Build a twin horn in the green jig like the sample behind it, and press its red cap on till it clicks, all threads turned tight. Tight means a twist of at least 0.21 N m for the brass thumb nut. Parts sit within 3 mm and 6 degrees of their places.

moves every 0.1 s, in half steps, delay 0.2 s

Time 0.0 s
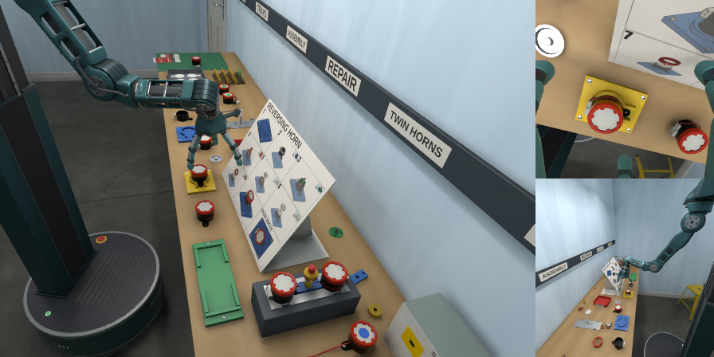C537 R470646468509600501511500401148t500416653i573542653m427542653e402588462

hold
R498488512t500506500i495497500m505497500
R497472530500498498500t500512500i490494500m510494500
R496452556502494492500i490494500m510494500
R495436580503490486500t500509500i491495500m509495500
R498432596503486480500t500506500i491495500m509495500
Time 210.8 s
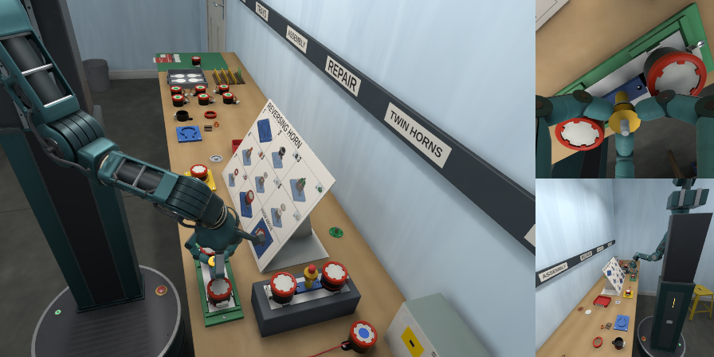C537 R481658373493600497416492446024t500479635i517510635m482510636e411590391

R501500503498602499500
R502500501498572499500
R502500501498530499500m509494494
Rt500504498i494496496m507495495
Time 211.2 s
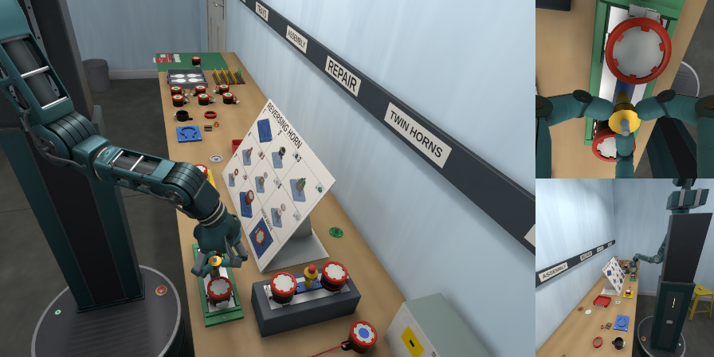C537 R481658373493600502401493513024t500479635i517510635m482510636e406592396

Rt500503499i495496497m506496496
Ri495497498
R500500500500496500500t500501500i498498499m503498499
R500500500500490500500t500500499i499500500m501500500
R500500500499462502500t500499500i500500499m499500500
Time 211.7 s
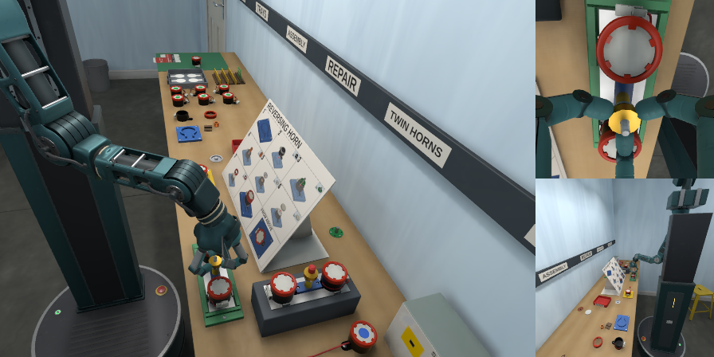C537 R481658373493600502401493516025t500479635i518510635m482510636e406593396

R500500500499426502500t500498499i501501499m499501499
R501500498500402500500i502501499m498501499
R501500498500392500500t500498500
R503500499500390500500t500499500
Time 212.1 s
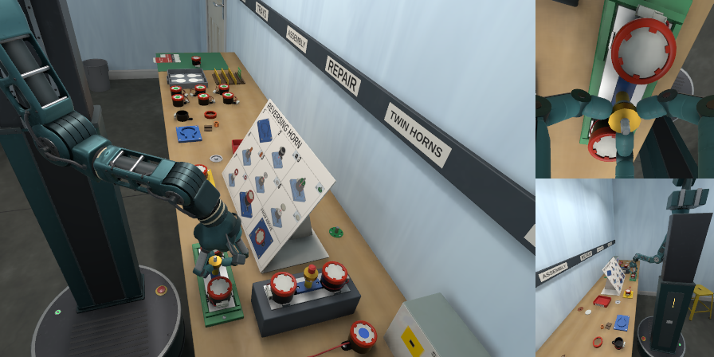C537 R481658373492600498403492477028t500477635i519511636m481511636e408591393

R503498499500388500500m499501500
R504498497502388501500t500500501i501500501m499501501
R501500498502390501500
R501500498502390501500t500500501
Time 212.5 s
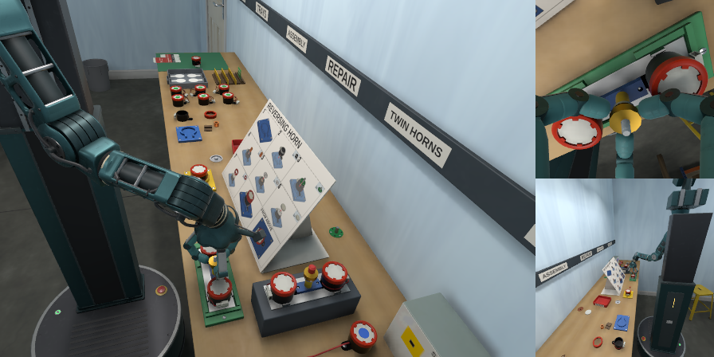C537 R482657373496600493452492413031t500476635i520512635m480512636e418586388

R500500500500388500500
R502498501500388500500
R502498501502390501500
R502498501502390501500
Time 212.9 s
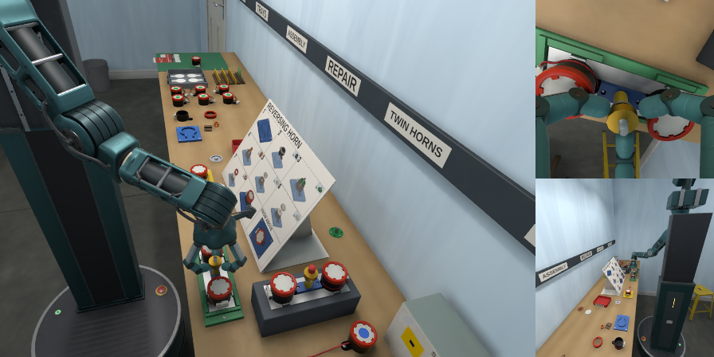C537 R482658373501600493522492403032t500476636i521512636m479512636e427580385

R500500500500390500500
R500500500500388500500
R501500503500388500500
R501498503500390500500
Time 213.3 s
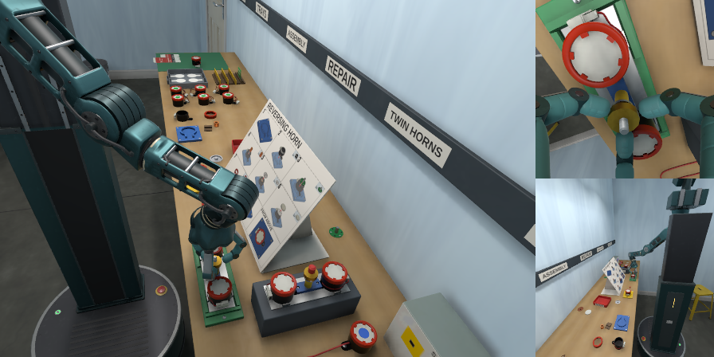C537 R482658373506600496587493451032t500475636i521512636m479512636e437571386

R499500502500390500500
R500500500499390502500
R500500500499390502500
R497500501500388500500
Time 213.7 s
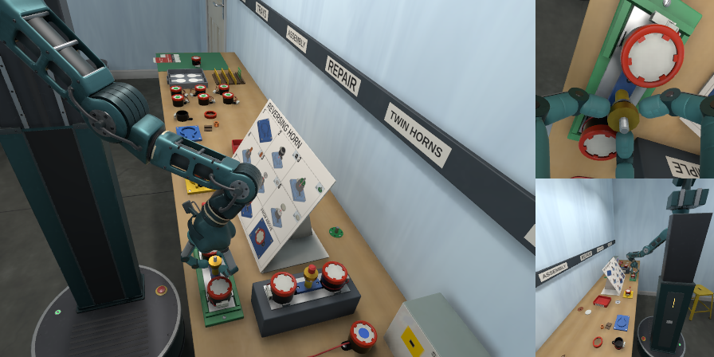C537 R482657373506600503591493541032t500475636i521512636m479512636e434576393

R497500501500388500500
R497500501500390500500
R497500501500390500500
R497502501500390500500
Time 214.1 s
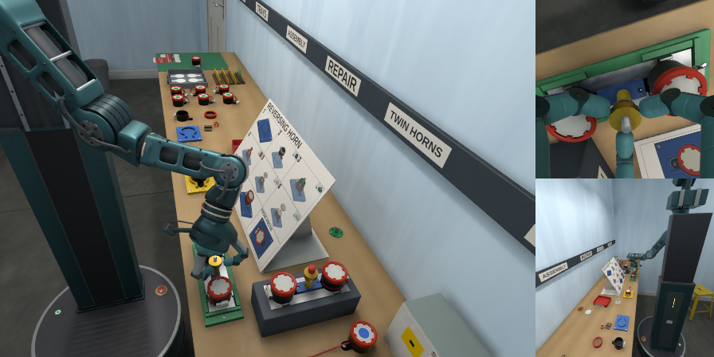C537 R482657373501600507530493595032t500475636i521512636m479512636e422586398

R498502499500390500500
R500500500501390498500
R498500499501392498500
R499500497501414498500
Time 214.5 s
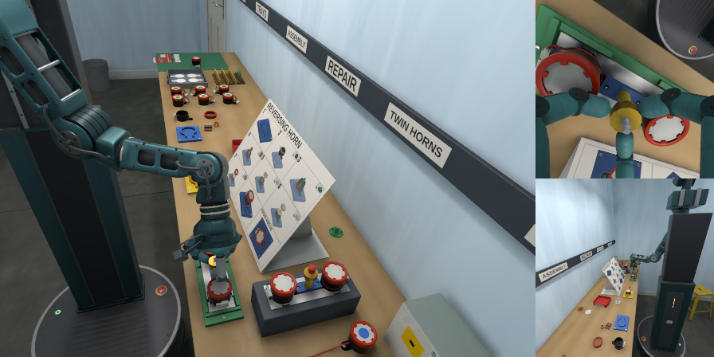C537 R482658374496600506459492591032t500475636i521512636m479512636e413590399

R502500496498456499500
R501500498
hold
hold
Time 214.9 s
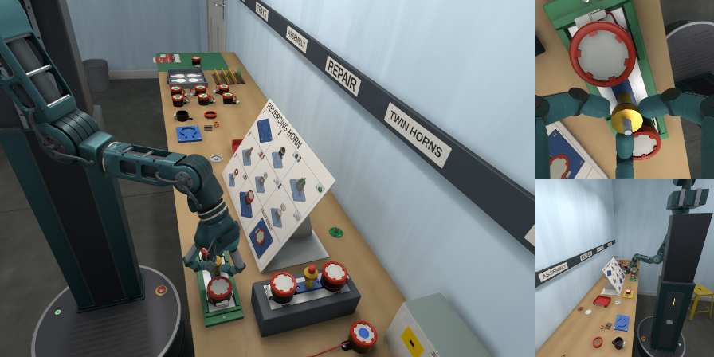C537 R482657373494600503415493552032t500475636i521512636m479512636e407592398

hold
R498500499502504501500t500502500i498499500m502499500
R498500499502514501500t500505500i496498500m504497500
R498500499500550500500
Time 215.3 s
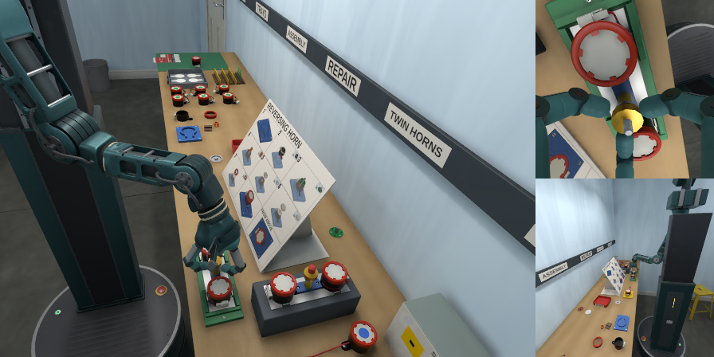C537 R482657373494600503415493552032t500476636i521512636m479512636e407592398

R499500502500586500500t500504500i496498500m500500499
R500500500499604502500t500500499i498499499m502499498
R501500498499610502500t500503497i495497496m506496496
R501500498500612500500t500506496i491495494m511494494
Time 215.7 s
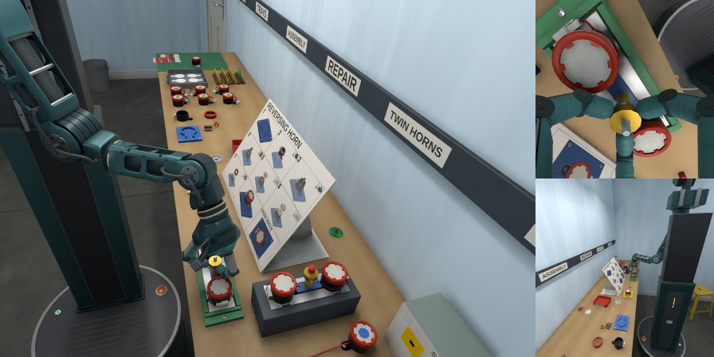C537 R482657373496600506446492584027t500479637i519511637m480511637e412591398

R501500498500612500500t500507496i490494493m512493493
R501498498499612502500m511494494
R501498498499612502500m510494494
R498498499500612500500
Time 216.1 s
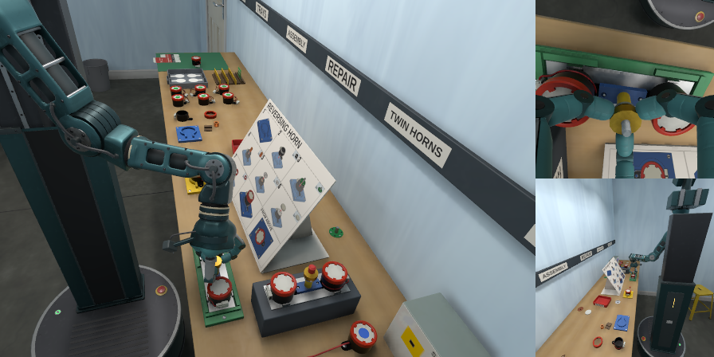C537 R482658373501600508516492598025t500480635i518510636m482511636e420586398

R498498499502612501500
R498500499502612501500
R500498500502612501500
R500498500502612501500
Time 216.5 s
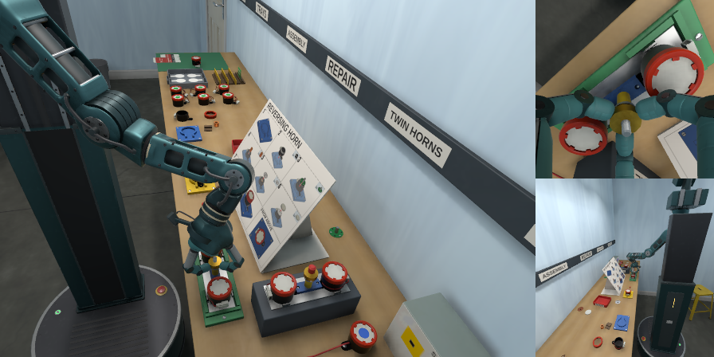C537 R482658373506600504584493553024t500480636i518510636m482510636e432578393

R500500500502612501500
R499498502500612500500
R499498502501612498500
R499500502501612498500
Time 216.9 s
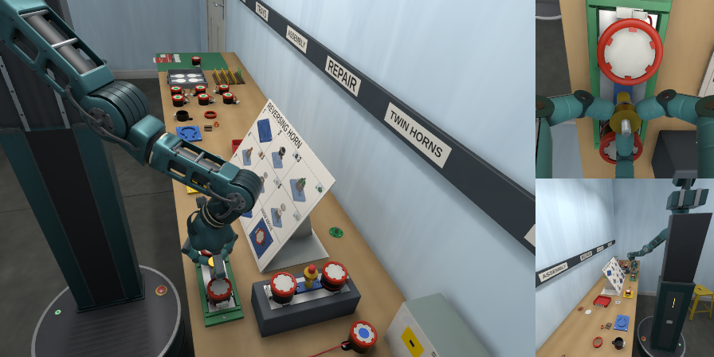C537 R482658373506600499596494474024t500480636i518510636m482510636e438571387

R500500500501612498500
R500500500502614496500
R500500500502614496500
R499500502501612498500
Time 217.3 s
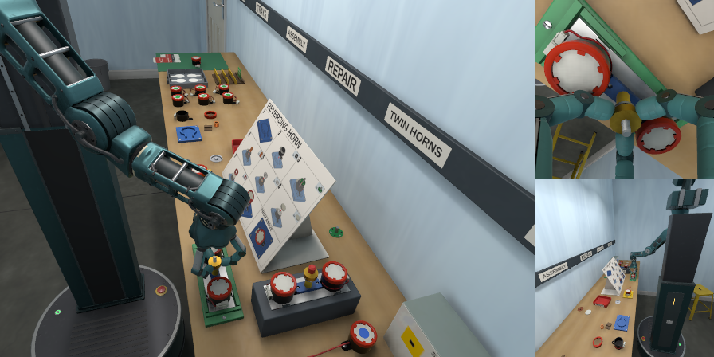C537 R481658373502600493536493407024t500480636i518510636m482510636e427580385

R499500502501612498500
R501500503499614497500
R502500501499614497500
R502500501499612497500
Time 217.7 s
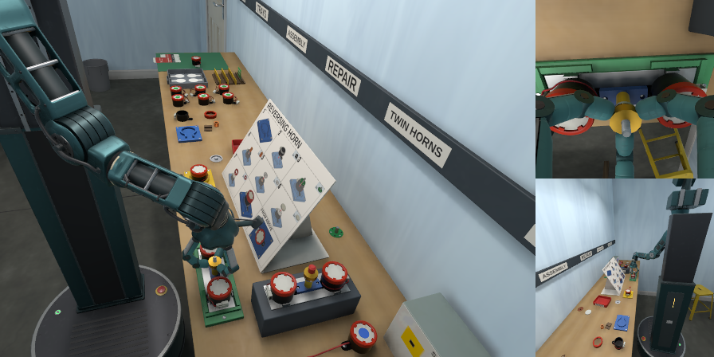C537 R481658373496600494455493411024t500480636i518510636m482510636e415587389

R502500501499612497500
R502500501499608497500
R502498501496602498500
R502498501496572498500
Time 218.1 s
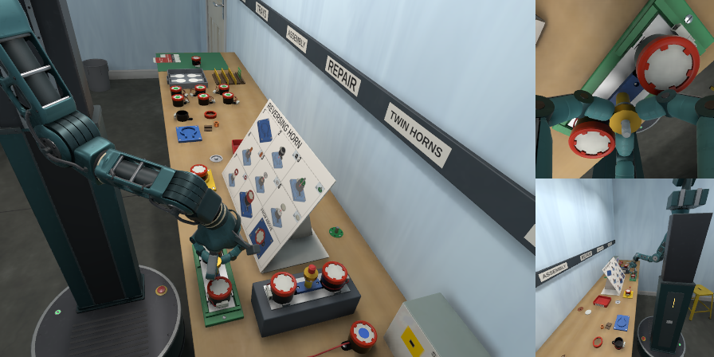C537 R481658373492600498407492465024t500480636i518510635m482510636e409591393

R504498502497532496500
hold
Rt500504498i493495496m507496496
Rt500503498i494496497m506497497
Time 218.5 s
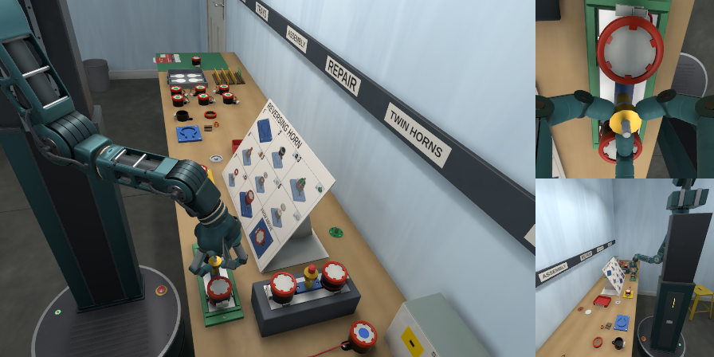C537 R482658373493600501402492516024t500480635i518510635m482510636e406593396

R501498498500496500500t500501499i497498499m503498499
R500500500500488500500t500500499i500500499m501500500
R500500500500460500500t500499500i501500500m499500500
R498500499500426500500t500498500i501501499m499501499
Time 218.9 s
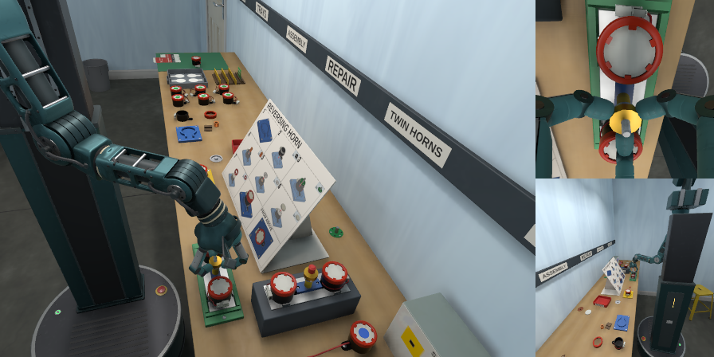C537 R482658373493600501401493514026t500479636i518510636m481511637e406593396

R499500497500404500500t500498500i502501499m498501499
R501500498500392500500t500498500
R501498498500388500500
R501498498500388500500
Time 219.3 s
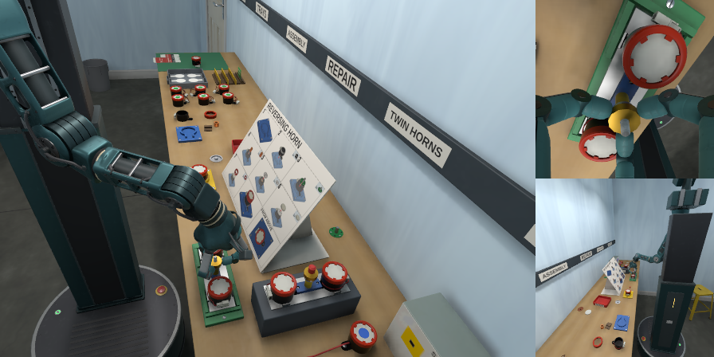C537 R481658373493600497406493468029t500477636i520511636m480511636e408592394

R501498498500390500500i500500501
R503500499502388501500m499500500
R503500499502388501500i500500501
R501498498500388500500t500499501
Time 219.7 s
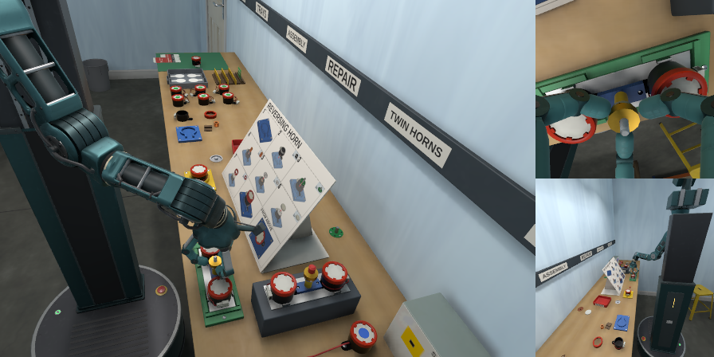C537 R482658373498600493470492405031t500476636i521512636m480512636e420584386

R500500500500390500500
R500500500499390502500
R502498501499390502500m500500501
R502498501500390500500
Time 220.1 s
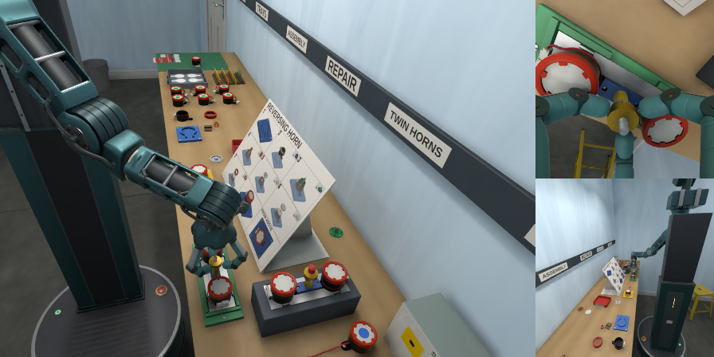C537 R482658373504600494551493414033t500475637i521512636m479512636e433575384

R501498503500388500500
R499500502500388500500
R499500502500390500500
R499500502499390502500
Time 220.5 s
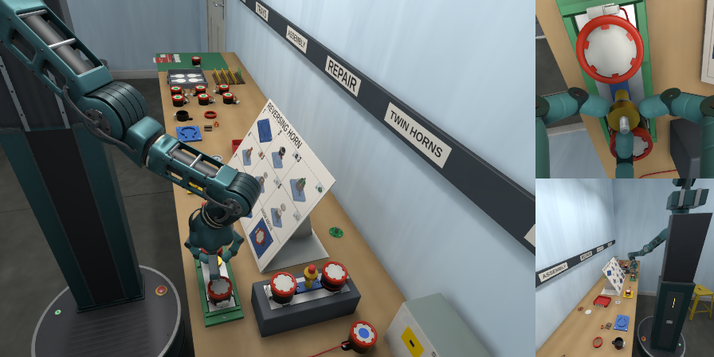C537 R482658373507600499598492481033t500475637i521512636m479512637e437572388

R500500500499388502500
R500500500500388500500
R497500501500390500500
R497500501498390499500
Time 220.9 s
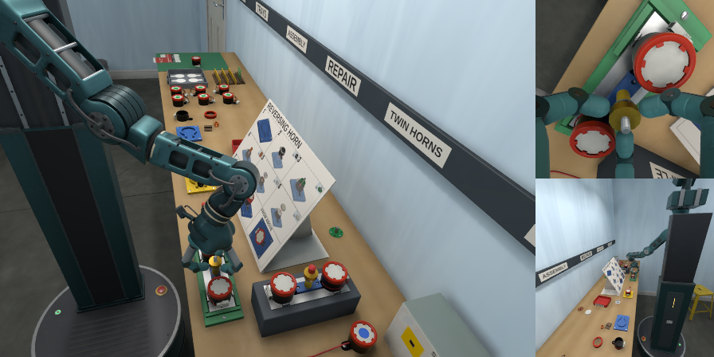C537 R482658373506600504586493551033t500475637i521512636m479512637e433577393

R497500501498390499500
R497500501500388500500
R498500499500388500500
R498502499500390500500
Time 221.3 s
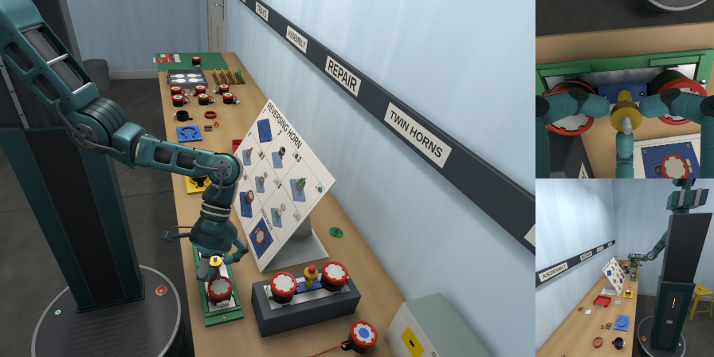C537 R482657373500600507509493599033t500475637i521512636m479512637e418588398

R500502500500392500500
R500500500500392500500
R499498497499414497500
R499500497499456497500
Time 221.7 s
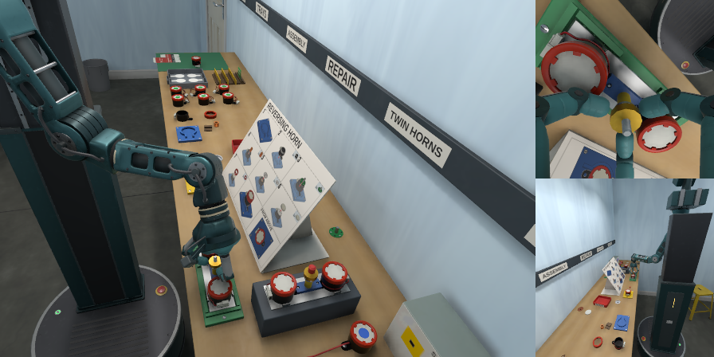C537 R482658374494600505433492574033t500475637i521512636m479512637e409592398

hold
hold
hold
hold
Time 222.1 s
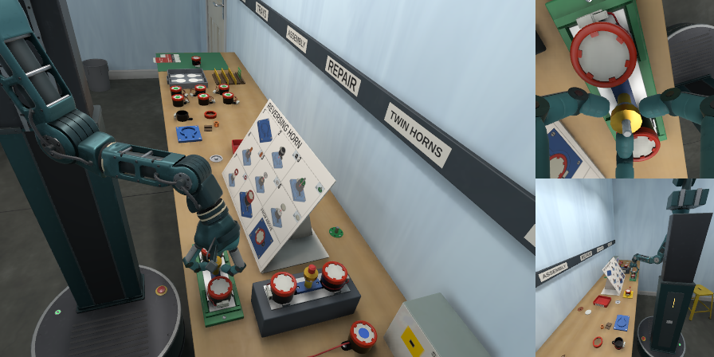C537 R482658373494600503414493551033t500475637i521512636m479512637e407592398

R500500500500504500500t500506500i496498500m505497500
R500500500500514500500
R498500499500550500500i496498500
R498500499500586500500t500499500i499500500m502499499
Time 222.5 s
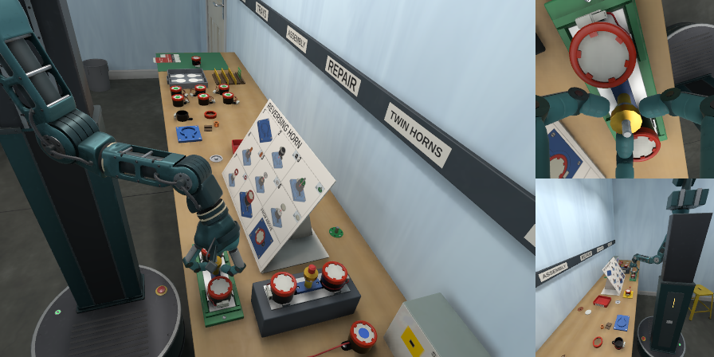C537 R482658373494600504416493553029t500478637i520511636m480511637e407592398

R500500500499606502500t500503497i494497496m508496495
R500500500499610502500t500508494i488493492m514492490
R501500498500612500500t500513491i483490487m518490486
R501498498500612500500t500511493i485492489m516491488
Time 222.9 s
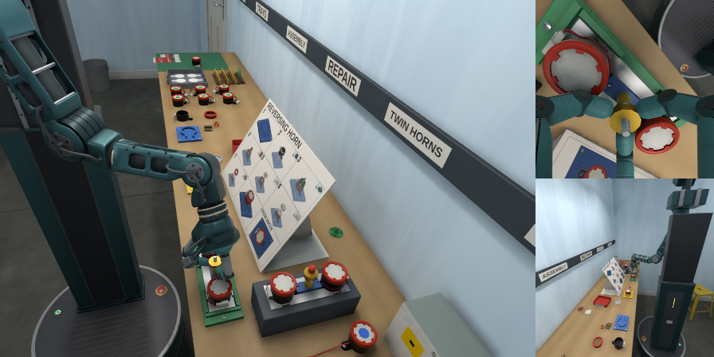C537 R482658373496600506455493589026t500479637i519511637m481511637e412591399

R501498498500612500500t500508495i488493492m513493491
R500498500500610500500t500507496i489494493m512493492
R500498500500612500500
R500498500500612500500
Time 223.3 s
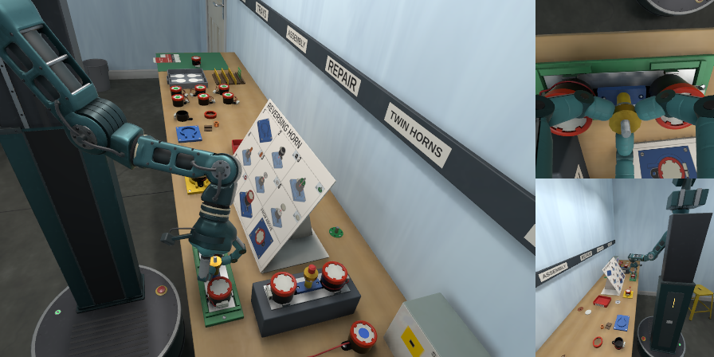C537 R482658373503600506545493589024t500480635i517510636m482510636e426582396

R500498500500612500500t500509495i488493492m513492491
R500498500500612500500t500510494i486492490m515491489
R500498500502612501500t500511493i485491489m516490488
R500498500502612501500
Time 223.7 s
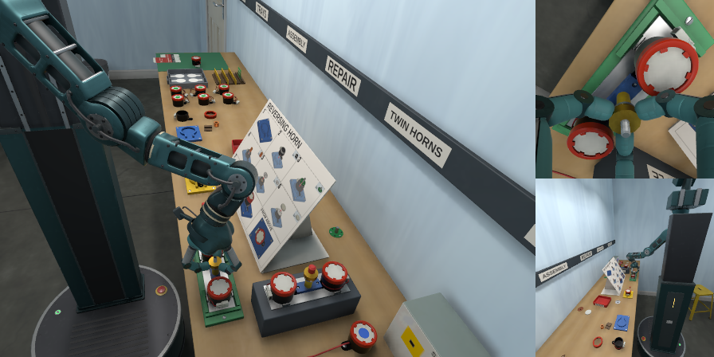C537 R482658373507600502593493536024t500480636i517510636m482510636e434576392

R500498500500614500500
R500498500500614500500
R500498500500612500500
R500500500500612500500
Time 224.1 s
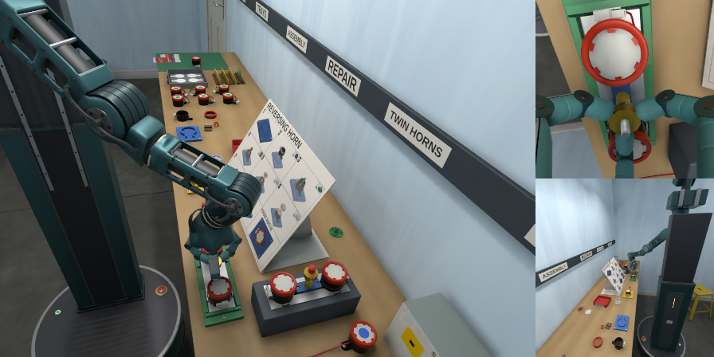C537 R482658373505600496584493446023t500480635i517510635m483510636e436572385

R500500500500612500500
R500500500501610498500
R500498500501586498500
R497500501499464502500
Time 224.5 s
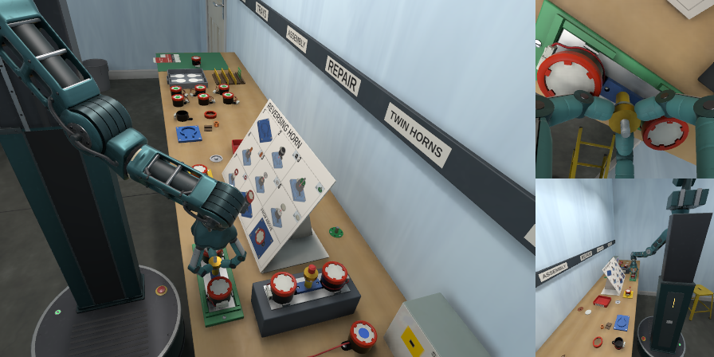C537 R482658373501600493527493404023t500480635i517510635m482510636e428578384

hold
R501500503502472501500
hold
hold
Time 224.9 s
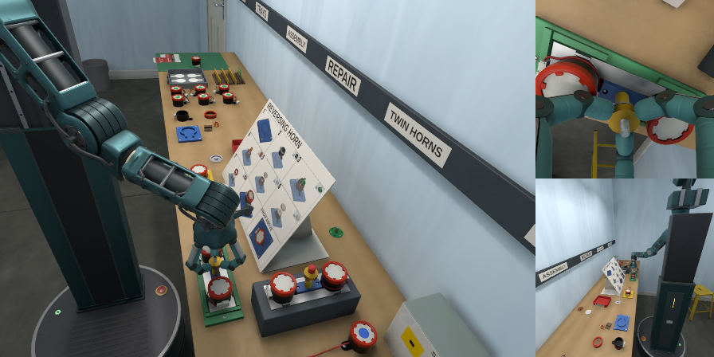C537 R482658373501600493522493403024t500480635i517510635m482510636e428579384

R498500499500532500500i487492490m517489487
R498500499500564500500
R500500500500576500500i486492490m517489487
R500500500500578500500t500509495i488493492m514490490
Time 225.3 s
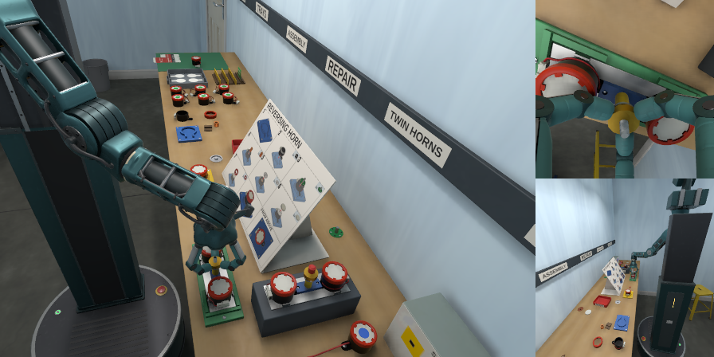C537 R482658373499600494506494400023t500480635i516509635m482510636e424582385

R500500500498578499500t500510494i487492491m515490489
R501500498498576499500t500511493i486491490m516489488
R499500502502480501500i487492490m517489487
Ri487492491m516489488
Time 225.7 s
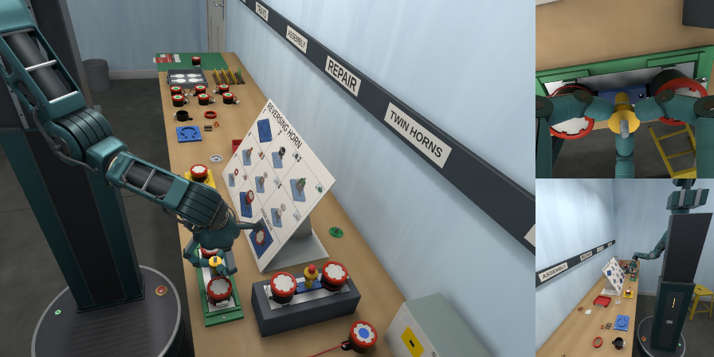C537 R482658373496600495451493413023t500479636i516509635m482510636e416587388

Rm516489488
Ri487492491m516489488
Ri487492491m516488488
R499500502498504499500i487492491m516488488
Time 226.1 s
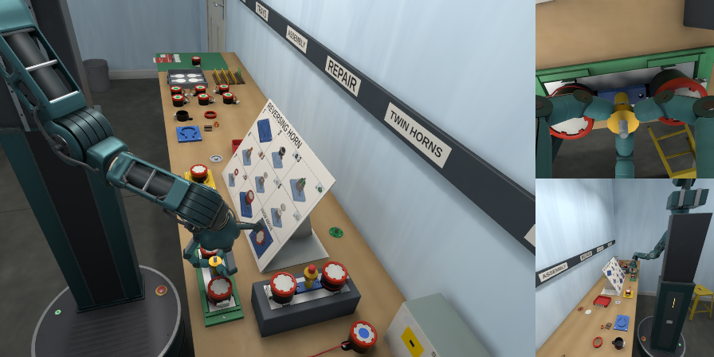C537 R482658373496600495465494407023t500479635i516509635m482510636e419585387

R501500503500518500500i487492491m516488488
R501500503500530500500i487492491m516488488
R500500500500536500500i487491491m516488488
R500500500500538500500i487491491m515488488
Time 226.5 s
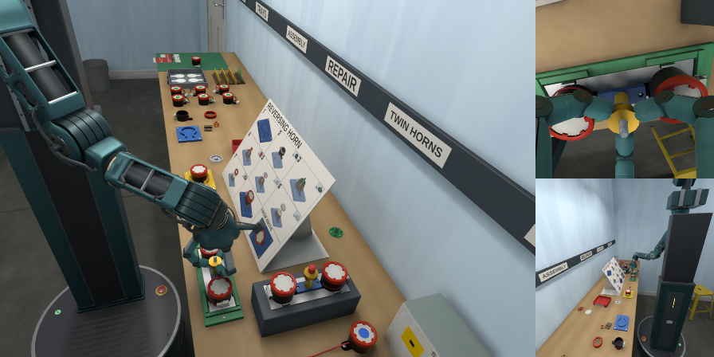C537 R482658373496600495456494410023t500480635i516509635m482510636e417586387

R500500500500540500500i487491491m515488488
R502500501498540499500i487491491m515488488
R502500501498540499500i487491491m515488488
R500500500500538500500i487491491m515488488
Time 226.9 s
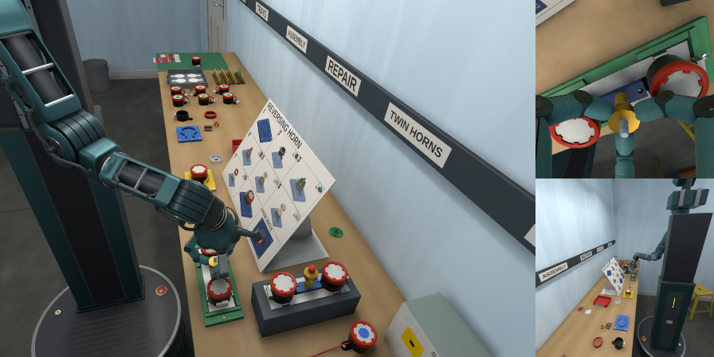C537 R482658373495600496435494424023t500480635i516509635m483510636e414588389

R500500500500494500500i487491490m515487487
Ri488491491m516487487
Ri488492491m516487487
Ri489492492m516487487
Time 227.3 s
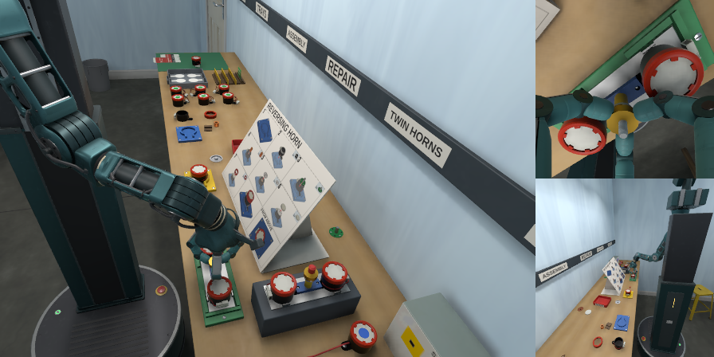C537 R482658373495600497427494432023t500479635i515509635m482511636e413589390

Ri489492492m516487487
Rt500509496i491494494m513490491
Rt500503498i497498498m505496497
Rt500499500i500500501m500500501
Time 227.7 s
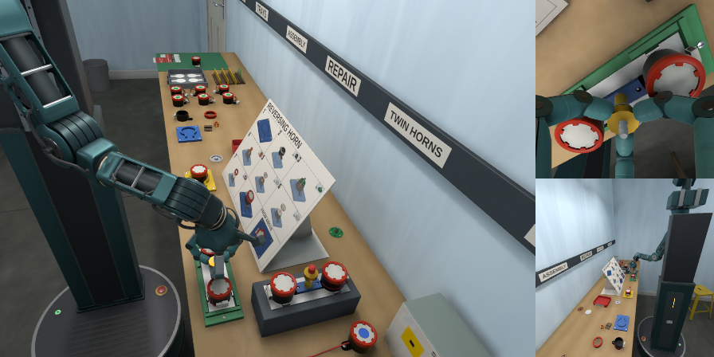C537 R482658373495600497427494432025t500478636i516509635m481511637e413589390

Rt500499500i501500500m499500500
Rt500498500i501501500m499501500
R499502502t500498499i502501499m499501499
Rt500497499i502501499m498501499
Ri502501499m498501499
Rt500499500
hold
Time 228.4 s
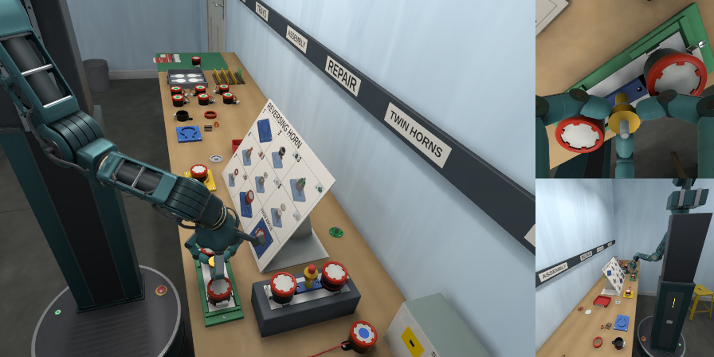C537 R482658373495600497427494432032t500475635i519511635m478513636e412589390

R500496500
R500482500t500500501i502501501
R499468502499500497500
R494458515498498487500
R488456532497494476500i502501501
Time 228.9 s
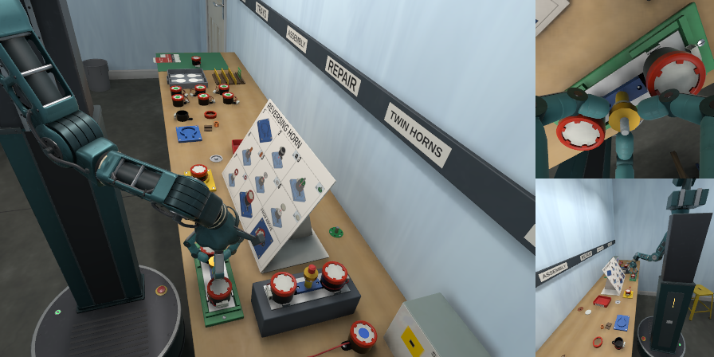C537 R482656373495600496427494432033t500475635i520511635m478513636e412589390

R482462547499492472500
R480472560500490475500
R478486577500488478500
R477498587503486481500
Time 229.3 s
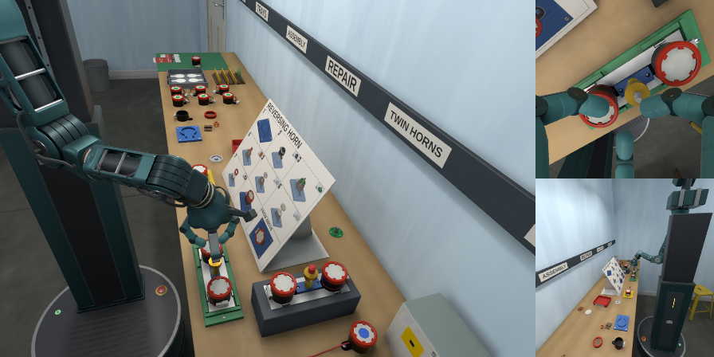C537 R479647381512599495430505429035t500475636i522513636m478513636e398595398

R480504573503490486500
R485504551503494490500
R492502525503496495500
hold
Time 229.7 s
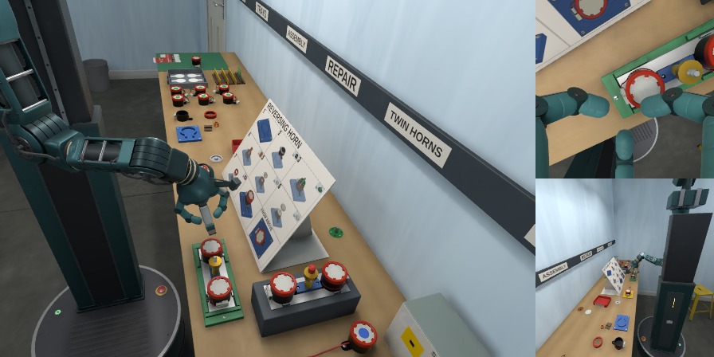C537 R475646397525597497437514423035t500475636i522513636m478513636e386597403

hold
hold
R502500501
hold
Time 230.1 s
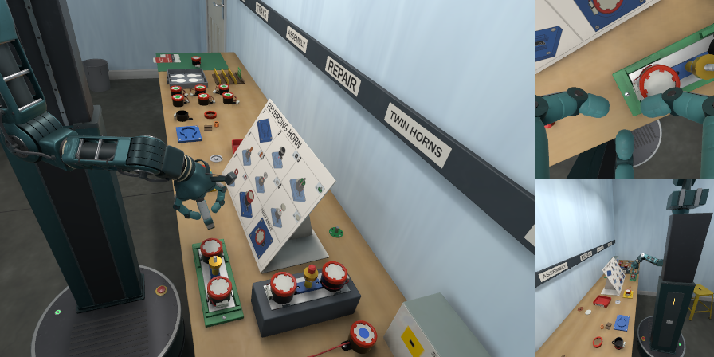C537 R475646399526596499438516423035t500475636i522513636m478513636e385597404

Rt500497503i502501503m498501503
Rt500485511i512507511m488507511
Rt500466518i531518518m469518518
Rt500452514i542524514m458524514
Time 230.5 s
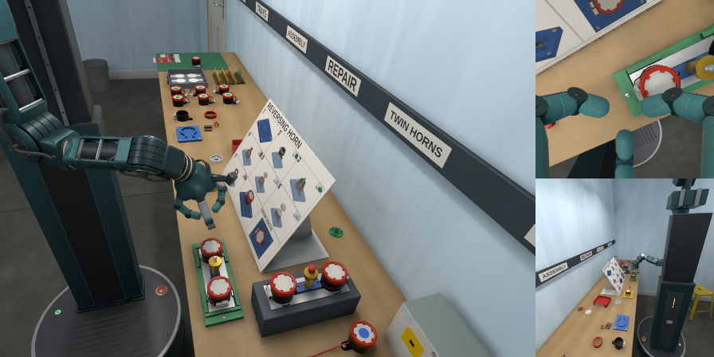C537 R475646399526596499439516423036t500474637i523513636m477513636e385597404

Rt500457506i538522506m462522506
Rt500472499i525514499m475514499
hold
hold
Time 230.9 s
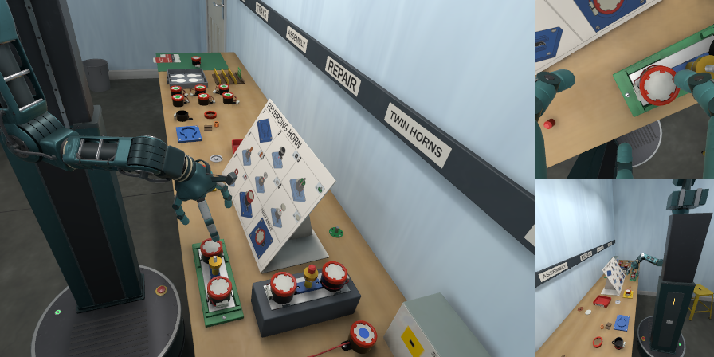C537 R475646399526596499439516423126t500428655i562536655m438536655e385597404

hold
R493498521499498502500t500510500i495497500m505497500
R488498548t500513500i490494500m510494500
R482498574501494507500
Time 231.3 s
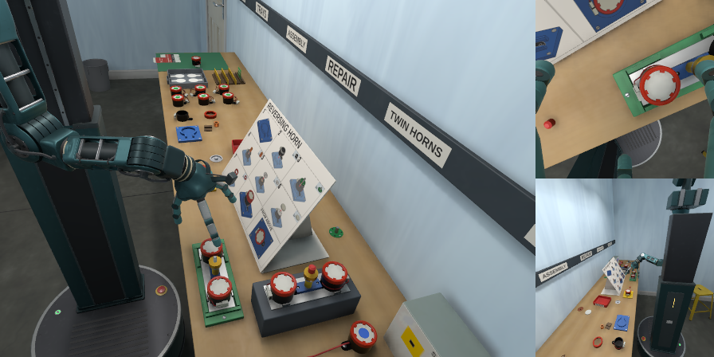C537 R475646399526596499439516423148t500416653i573542653m427542653e385597404

R478502594500488513500t500507499i491495499m509495499
R479510602499484520500t500505499i491495499m509495499
R480520600499482524500t500505500i491495500m509495500
R482528587500482525500t500505500i490494500m510494500
